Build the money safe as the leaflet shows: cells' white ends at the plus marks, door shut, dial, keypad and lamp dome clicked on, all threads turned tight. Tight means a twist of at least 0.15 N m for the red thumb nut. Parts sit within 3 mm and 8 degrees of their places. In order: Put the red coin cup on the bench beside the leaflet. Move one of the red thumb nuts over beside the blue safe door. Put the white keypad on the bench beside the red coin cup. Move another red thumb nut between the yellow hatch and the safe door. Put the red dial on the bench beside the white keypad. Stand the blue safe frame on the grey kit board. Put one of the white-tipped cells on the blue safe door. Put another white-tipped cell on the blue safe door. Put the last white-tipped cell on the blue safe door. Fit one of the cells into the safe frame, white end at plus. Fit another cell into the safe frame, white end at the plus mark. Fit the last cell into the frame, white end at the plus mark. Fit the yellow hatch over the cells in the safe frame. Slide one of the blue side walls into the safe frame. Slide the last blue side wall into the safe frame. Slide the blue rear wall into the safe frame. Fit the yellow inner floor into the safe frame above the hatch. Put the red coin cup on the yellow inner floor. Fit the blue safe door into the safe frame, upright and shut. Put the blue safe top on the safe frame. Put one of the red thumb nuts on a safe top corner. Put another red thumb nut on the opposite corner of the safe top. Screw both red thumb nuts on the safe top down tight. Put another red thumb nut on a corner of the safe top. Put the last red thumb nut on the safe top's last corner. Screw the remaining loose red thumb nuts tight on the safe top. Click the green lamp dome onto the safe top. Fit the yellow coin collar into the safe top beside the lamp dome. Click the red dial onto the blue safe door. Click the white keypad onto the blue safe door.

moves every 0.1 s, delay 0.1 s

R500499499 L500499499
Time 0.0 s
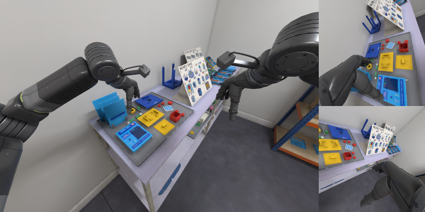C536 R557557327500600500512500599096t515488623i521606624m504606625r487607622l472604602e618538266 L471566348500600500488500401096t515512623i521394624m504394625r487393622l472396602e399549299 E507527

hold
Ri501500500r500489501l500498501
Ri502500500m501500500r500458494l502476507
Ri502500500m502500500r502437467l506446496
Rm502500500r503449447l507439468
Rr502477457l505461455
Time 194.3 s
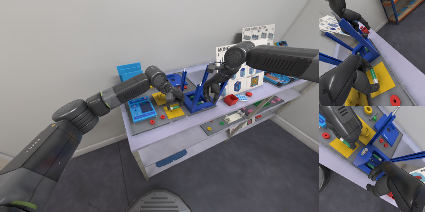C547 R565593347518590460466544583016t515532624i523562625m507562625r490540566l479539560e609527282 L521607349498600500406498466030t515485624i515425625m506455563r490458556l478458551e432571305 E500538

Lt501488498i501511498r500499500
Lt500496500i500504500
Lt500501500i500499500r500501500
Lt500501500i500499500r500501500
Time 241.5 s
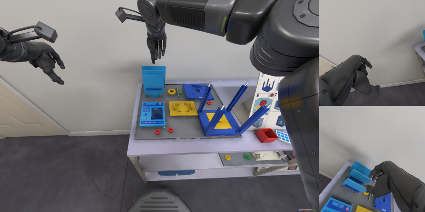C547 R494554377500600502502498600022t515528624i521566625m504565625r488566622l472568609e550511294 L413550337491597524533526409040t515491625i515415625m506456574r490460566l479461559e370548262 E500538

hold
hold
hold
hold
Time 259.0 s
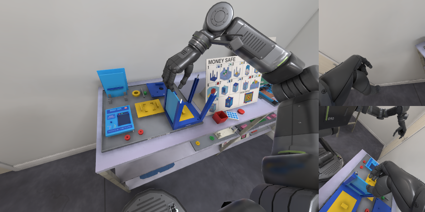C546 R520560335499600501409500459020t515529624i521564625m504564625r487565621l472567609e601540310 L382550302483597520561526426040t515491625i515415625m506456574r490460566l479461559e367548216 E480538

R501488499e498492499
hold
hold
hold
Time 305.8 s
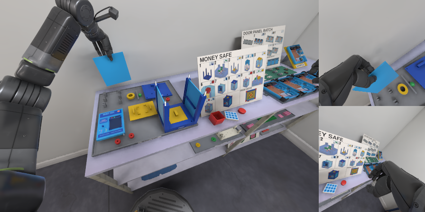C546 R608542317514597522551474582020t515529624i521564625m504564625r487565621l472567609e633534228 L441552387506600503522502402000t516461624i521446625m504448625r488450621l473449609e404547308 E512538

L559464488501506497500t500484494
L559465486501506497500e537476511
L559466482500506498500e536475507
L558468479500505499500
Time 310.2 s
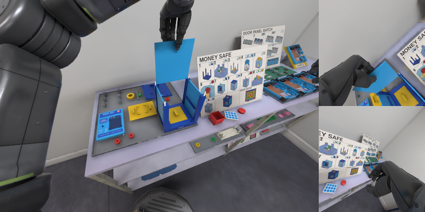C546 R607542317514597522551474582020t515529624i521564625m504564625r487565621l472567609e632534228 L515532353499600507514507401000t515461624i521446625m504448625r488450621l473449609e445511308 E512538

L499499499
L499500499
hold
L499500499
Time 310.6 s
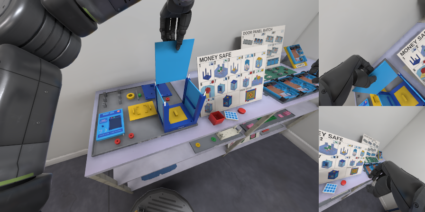C546 R607542317514597522551474582020t515529624i521564625m504564625r487565621l472567609e632534228 L515532353499600507514507401000t515461624i521446625m504448625r487451620l473449609e445511308 E512538

L498500500
L498500501
L498499499i500509497r501501500
L499499497
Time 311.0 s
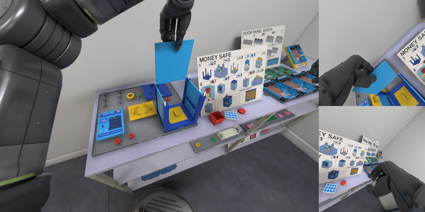C546 R607542317514597522551474582020t515529624i521564625m504564625r487565621l472567609e632534228 L515533354499600507514507401000t515461624i521446625m504449625r488451620l473449609e445512308 E512538

hold
L499499499
L500499500
L500500500
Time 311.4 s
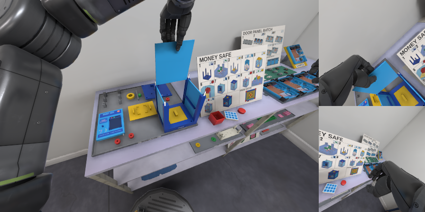C546 R607542317514597522551474582020t515529624i521564625m504564625r487565621l472567609e632534228 L515533353499600507514507401000t515461624i521446626m504448625r488450621l473449609e445512308 E512538

L500501499
L499501499500499499500
L497501499501500499500
L496500500501502499500
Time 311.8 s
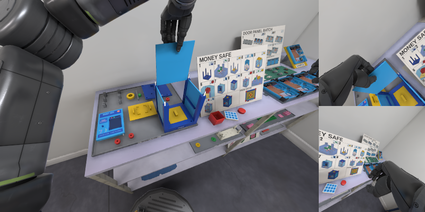C546 R607542317514597522551474582020t515529624i521564625m504564625r487565621l472567609e632534228 L515533353499600507514507401000t515461624i521446626m504448625r488450621l473449609e445512308 E512538

L496500499
L497501498500500499500
hold
hold
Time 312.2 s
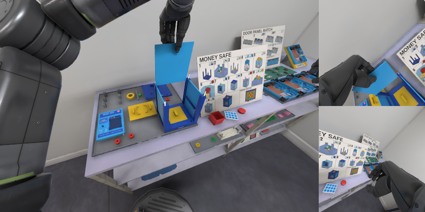C546 R607542317514597522551474582020t515529624i521564625m504564625r487565621l472567609e632534228 L515534353500600508513508401000t515461624i521446626m504448625r488451621l473449609e444513308 E512538

hold
L498496499
L498494499
L499491499
L499491499
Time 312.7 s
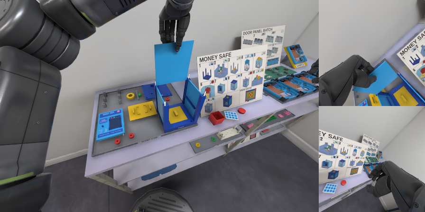C546 R607542317514597522551474582020t515529624i521564625m504564625r487565621l472567609e632534228 L514533353500600508513508401000t515461624i521446626m504448625r488450621l473449609e444512308 E512538

L499492499
hold
L499497499
hold
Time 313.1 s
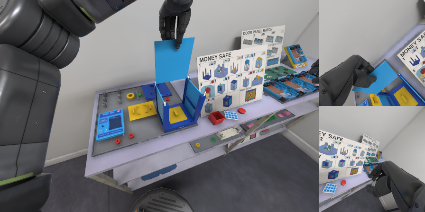C546 R607542317514597522551474582020t515529624i521564625m504564625r487565621l472567609e632534228 L515531353500600508513508401000t515461624i521446626m504448625r488450621l473449609e444511308 E512538

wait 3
Li499510496
hold
hold
L498491499
L498484499
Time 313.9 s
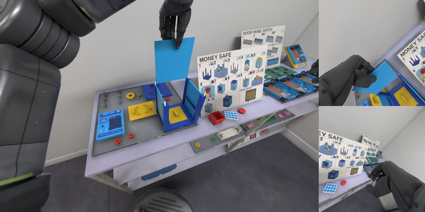C546 R607542317514597522551474582020t515529624i521564625m504564625r487565621l472567609e632534228 L515531353500600508513508401000t515461624i521446626m504448625r488450621l473449609e445511307 E512538

L498485499501501499500
L499493499501502499500
L498503500501502499500
L499509500
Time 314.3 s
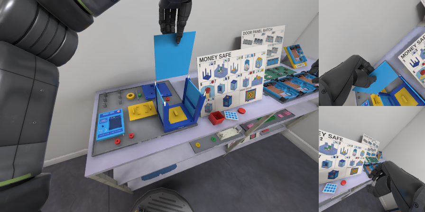C546 R607542317514597522551474582020t515529624i521564625m504564625r487565621l472567609e632534228 L514527353501600509512508401000t515461624i521446626m504448625r488450621l473449609e445510307 E512538

L499511500e496504502
L499509499e497502501
L498506498
hold
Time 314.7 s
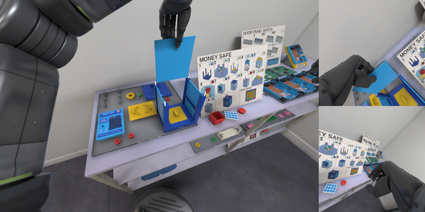C546 R607543317514597522551474582020t515529624i521564625m504564625r487565621l472567609e632534228 L515530353502600509511509401000t515461624i521446626m504448625r488450621l473449609e443511307 E512538

hold
L499499500
hold
hold
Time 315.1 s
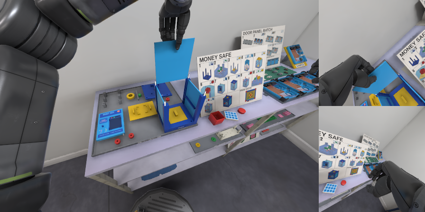C546 R607542317514597522551474582020t515529624i521564625m504564625r487565621l472567609e632534228 L515532354502600509511509401000t515461624i521446626m504448625r488450621l473449609e443512308 E512538

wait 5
L499500499500499500500
hold
L499501499
hold
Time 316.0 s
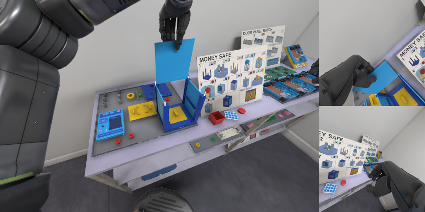C546 R607543317514597522551474582020t515529624i521564625m504564625r487565621l472567609e632534228 L515532354502600509512508401000t515461624i521446626m504448625r488450621l473449609e443512308 E512538

L498500500
hold
L499499499
L499499497
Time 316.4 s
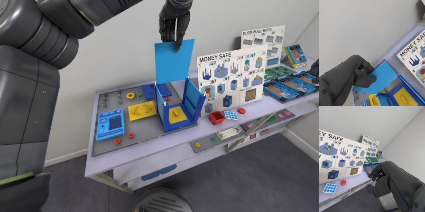C546 R607543317514597522551474582020t515529624i521564625m504564625r487565621l472567609e632534228 L515532354502600509512508401000t515461624i521446626m504448625r488450621l473449609e443512308 E512538

hold
L499499499
hold
L500500500
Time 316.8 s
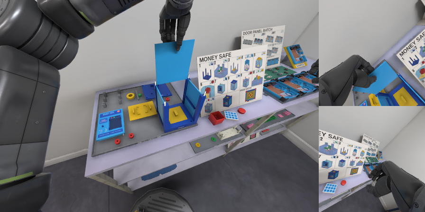C546 R607542317514597522551474582020t515529624i521564625m504564625r487565621l472567609e632534228 L515533353502600509512509401000t515461624i521446626m504448625r488450621l473449609e443512308 E512538

hold
L499501499500499499500
L498501499500500499500
L497501500500502499500
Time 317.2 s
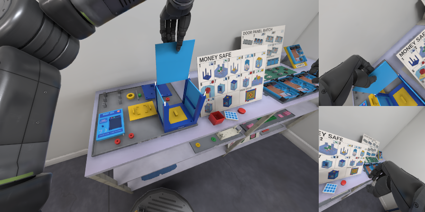C546 R607543317514597522551474582020t515529624i521564625m504564625r487565621l472567609e632534228 L515533354502600509512508401000t515461624i521446626m504448625r488450621l473449609e443512308 E512538

L497501499
L497501499500500499500
L498500498
hold
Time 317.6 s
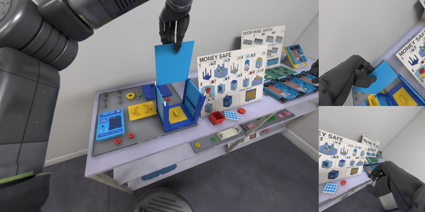C546 R607542317514597522551474582020t515529624i521564625m504564625r487565621l472567609e632534228 L515534354503600509511508401000t515461624i521446626m504448625r488450621l473449609e442513309 E512538

hold
hold
L498504499
L498510499
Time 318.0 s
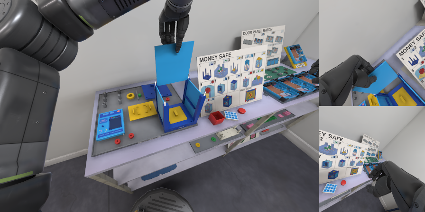C546 R607543317514597522551474582020t515529624i521564625m504564625r487565621l472567609e632534228 L515534354503600509512508401000t515461624i521446626m504448625r488450621l473449609e442513309 E512538

L498516499501500499500
L498519499
L499526499
L499534498e495513506
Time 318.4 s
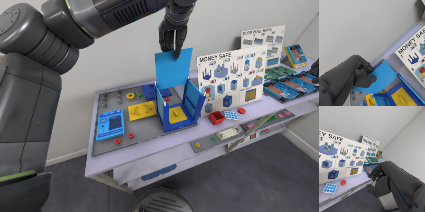C546 R607543317514597522551474582020t515529624i521564625m504564625r487565621l472567609e632534228 L514541353504599510512509401000t515461624i521446626m504448625r488450621l473449609e440516310 E512538

L499537499
L499538499
L500538499
L499538499
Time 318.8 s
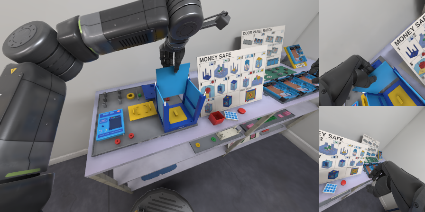C546 R607543317514597522551474582020t515529624i521564625m504564625r487565621l472567609e632534228 L515556353504599510512509401000t515461624i521446626m504448625r488450621l473449609e438522313 E512538

L499536499
L499532499e498513504
L500524499
L499515499
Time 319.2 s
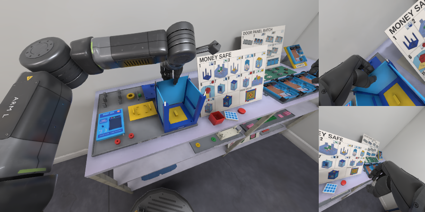C546 R607543317514597522551474582020t515529624i521564625m504564625r487565621l472567609e632535228 L515570353504599509512509401000t515461624i521446626m504448625r488450621l473449609e437529315 E512538

hold
L499502499t499489496i499508497m500503499r500501499
Lt500496499i500503499m500501500
Lt500501500i500499500m500499500r500499500l500499500
Lt500501500i500499500r500499500l500498500
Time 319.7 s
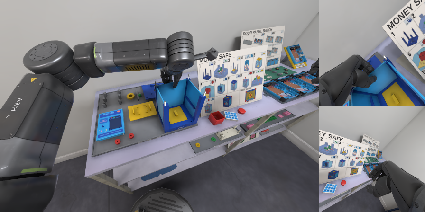C546 R607543317514597522551474582020t515529624i521564625m504564625r487565621l472567609e632535228 L515573354504599510512509401001t516462624i521445626m504448626r488450621l473449609e437531316 E512538

Lt500502500i500498500m500498500r500498500l500497500
Lt500502500i500498500m500497500r500497500l500497500
Lt500506500i500494500m500493500r500492500l500494500
Lt500507500i500492500m500490500r500491500l500491500
Lr500490501
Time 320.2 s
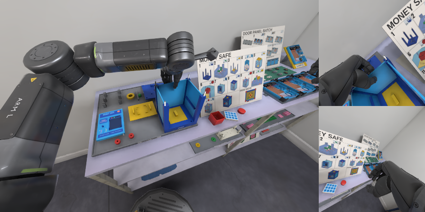C546 R607543317514597522551474582020t515529624i521564625m504564625r487565621l472567609e632535228 L515573354504599509512509401007t515465624i521442626m504444625r488446621l473445609e437531316 E512538

Ll500492500
Ll499494500
Lr499498500
L499497499
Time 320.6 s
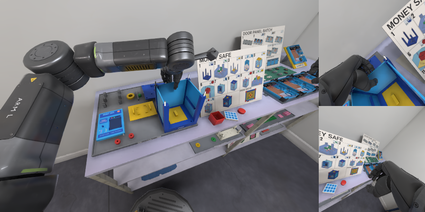C546 R607543317514597522551474582020t515529624i521564625m504564625r487565621l472567609e632535228 L515573354504599509512509401020t515470624i521435626m504436626r488436622l473435609e437531316 E512538

L499489499
L499479499
L499469499
L499465499
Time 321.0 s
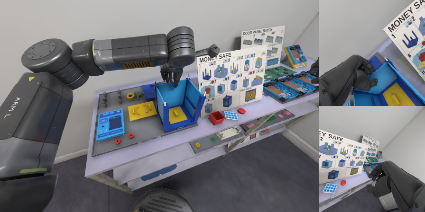C546 R607543317514597522551474582020t515529624i521564625m504564625r487565621l472567609e632535228 L515570354504599509512509401020t516471624i521435626m504436626r487435622l472433609e437530315 E512538

L499466499
L498470499
L498479499
L498488500
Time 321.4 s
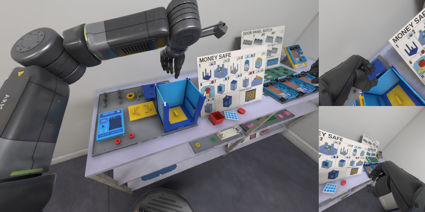C546 R607543317514597522551474582020t515529624i521564625m504564625r487565621l472567609e632535228 L515557354504599509512509401020t516471624i521435626m504436626r487435622l472433609e438524314 E512538

L499495500e501495498
hold
hold
hold
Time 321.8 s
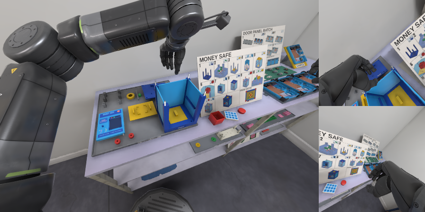C546 R607543317514597522551474582020t515529624i521564625m504564625r487565621l472567609e632534228 L515554354504599509512509401020t516471624i521435626m504436626r487435622l472433609e438522313 E512538

hold
Lt499502501i500497500m500499500
Lt499517502i500479500m500488501r500495501
Lt499540498i500458495m500466499r500482501l498488500
Lt500555486i500446484m500447489r500454494l496470496
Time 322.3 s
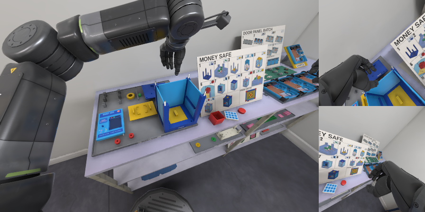C546 R607542317514597522551474582020t515529624i521564625m504564625r487565621l472567609e632534228 L515554353504599509512509401040t515480626i521423626m504429626r487432622l472432609e438522313 E512538

Lt500545483m501453485r500447486l496454484
Lt499527484i500478488m501467484r501455482l499458477
Lt500511491i500489493l501477483
Lt501505495l502490491
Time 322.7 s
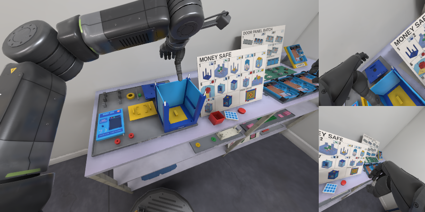C546 R607542317514597522551474582020t515529624i521564625m504564625r487565621l472567609e632534228 L515554353504599509512509401096t514533610i521375610m504373611r487374608l469383592e438522313 E512538

Ll501495495
L493499510500508500500t500498502i500502502m500501501r500503502l501498498
L482499530499522501500t500494505i500505503m500503501
L470499539498535502500t500496504i500506504m500505504r500505504l501503504
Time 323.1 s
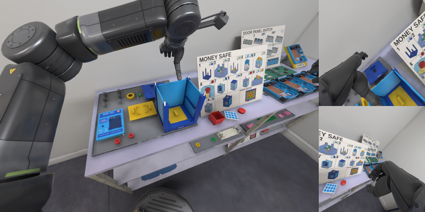C546 R607542317514597522551474582020t515529624i521564625m504564625r487565621l472567609e632534228 L514554356504600509505509401096t515535608i521371608m504371609r488371606l470377586e437522313 E512538

L462500531498541503500i500501500m500500501r500504504
L457499515499543502500t500499500i500501501m499500500r500505504l501503503e450522493
L454498501499545502500t500501500m500502502r500501501e451520489
L452502490499545502500t500497503i500506506m500505505r500505504l501504504
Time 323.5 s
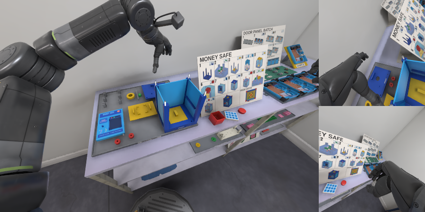C546 R607542317514597522551474582020t515529624i521564625m504564625r487565621l472567609e632534228 L500554366503600504453505412096t515531611i521375610m504373611r488376611l471381590e420531312 E512538

L452510481499543502500i500503503m500505504
L458522478499536502500t500492505i500505504m500506504r500505504l500504504
L469533479499526501500t500497502i500506504m500506504r500504503l500503503
L478546479499518501500t500494504r500505503l500504503
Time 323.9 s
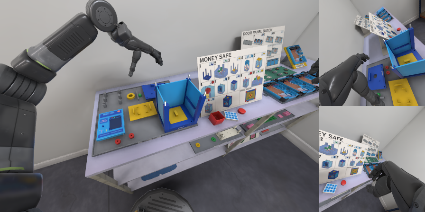C546 R608543317514597522551474582020t515529624i521564625m504564625r487565621l472567609e633535228 L483560360502600502414502449096t515526615i521380615m504379616r488381614l472385594e404540307 E512538

L483555479499513501500t500498501i500505503m500505503e475526485
L485560479499510501500i500504503m500505503r500503502l500503502e475525483
L486562479499509501500t500498501i500503502m500504503e478525483
L488557481499508501500t500497502i500503502m500503502r500502501e484523486
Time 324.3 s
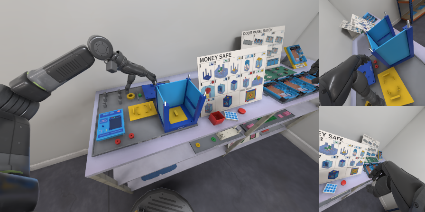C546 R608542317514597522551474582020t515529624i521564625m504564625r487565621l472567609e633534228 L476581352501600501407501464096t515523617i521386620m504386620r488386617l472389597e393550301 E512538

L492544487500506500500t500496502l500501501
L495530493500503500500i500503501
L498517497t500493502i500505502m500503501
L500506499t500499501i500499500m500500501
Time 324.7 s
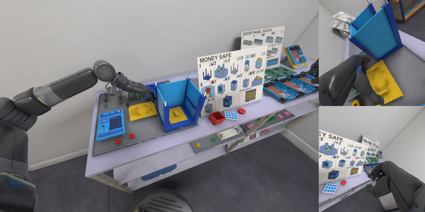C546 R608543317514597522551474582020t515529624i521564625m504564625r487565621l472567609e633535228 L473598348500600500404500471096t515518619i521390621m504388622r488387618l472390598e388558297 E512538

L500501499t500501500m500499500
hold
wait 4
L501499499
hold
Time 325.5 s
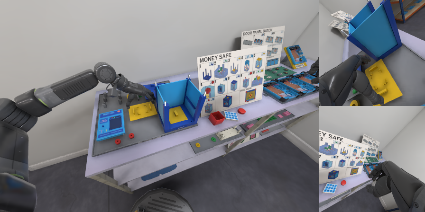C546 R608543317514597522551474582020t515529624i521564625m504564625r487565621l472567609e633535228 L473599348500600500404500471096t515518620i521388621m504387622r488387618l472390598e388559297 E512538

hold
hold
L500510500
L500521500
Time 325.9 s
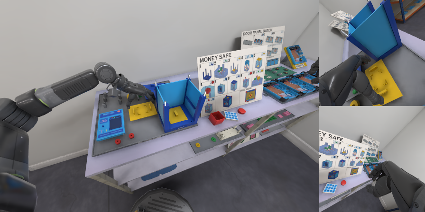C546 R608543317514597522551474582020t515529624i521564625m504564625r487565621l472567609e633535228 L474599348500600500404500471096t515518620i521388621m504387622r488387618l472390598e388559297 E512538

L500526499
L499521499
L500512499
hold
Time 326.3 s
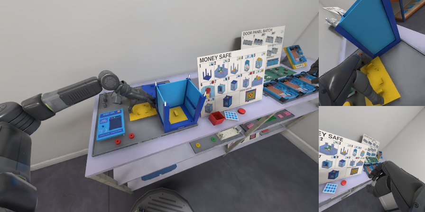C546 R608543317514597522551474582020t515529624i521564625m504564625r487565621l472567609e633535228 L474608348500600500404500471096t515518620i521388621m504387622r488387618l472390598e389562296 E512538

hold
Lt500498502i500505503m500503502r499502501l500503502
Lt500495503i500507504m500506503r499504503l500505503
Lt500494503i500507503m500506503l500505503
Lt500492502i500506502m500506501r500504502l500504503
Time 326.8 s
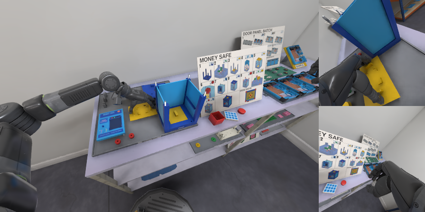C546 R608543317514597522551474582020t515529624i521564625m504564625r487565621l472567609e633535228 L474609348500600500404500471096t515517621i521392623m504390624r487389619l472393600e389563296 E512538

Lt500494502m500506501r500506501
L499499499t500499500i500499500r500506501
Lt500501500m500505500l500503501
Lm500505500r500506500l500503502
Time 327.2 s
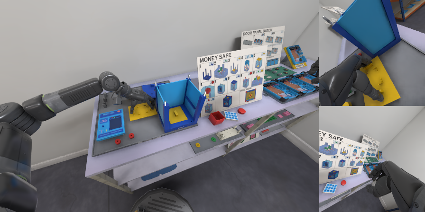C546 R608543317514597522551474582020t515529624i521564625m504564625r487565621l472567609e633535228 L474609348500600500404500471096t515513623i521397625m504397625r487396621l472397603e389563296 E512538

Lm500505500l500501500
Lm500505500r500505500l500499499
Lt500494502i500502501m500501500l500501501
Lt500486504i500505502m500502501l500504502
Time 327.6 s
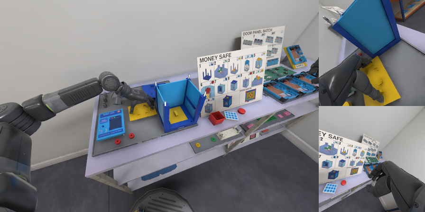C546 R608543317514597522551474582020t515529624i521564625m504564625r487565621l472567609e633535228 L474609348500600500404500471096t515515622i521396625m504401625r487401621l472399604e388563296 E512538

Lt500480505i500508503m500503501r500502500
Lt500480504i500508502m500505500r500503501
Lt500481504i500508502m500506500l500501501
Lm500507500
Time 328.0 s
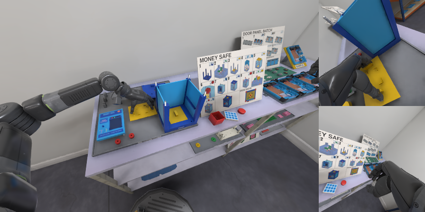C546 R608543317514597522551474582020t515529624i521564625m504564625r487565621l472567609e633535228 L474609348500600500404500471096t515512623i521398626m504400626r487401621l473403606e389563296 E512538

L500499499
L499496499
L497491499
L493479498t498483503i500509502r501503500
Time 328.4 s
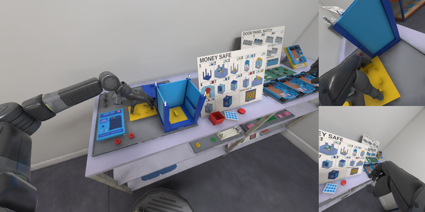C546 R608543317514597522551474582020t515529624i521564625m504564625r487565621l472567609e633535228 L474609348500600500404500471096t516511623i521398625m504400625r487401622l473403606e388563296 E512538

L489469496
L488467495e492486494
L490471495
L493481497i500507502r500504501
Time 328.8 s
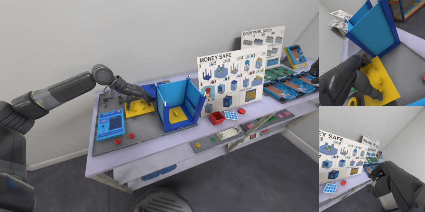C546 R608543317514597522551474582020t515529624i521564625m504564625r487565621l472567609e633535228 L470599347500600500404500471096t515511623i521399626m504401625r488400621l473403606e386559294 E512538

L496488499
hold
L499498499
hold
